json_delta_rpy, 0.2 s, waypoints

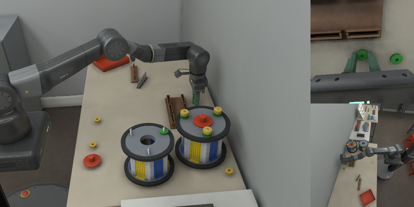R 803 229 13, 0 0 -100, -5 100 0, 27. Base. Camera 545 -994 903, 5 81 -59, 100 -7 -2

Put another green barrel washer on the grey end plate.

{"arm": {"position": {"x": -0.2, "y": -0.1, "z": 17.1}, "grip": 0.00}, "base": {"forward": 0.0, "left": -0.1, "turn_left": 0.0}}
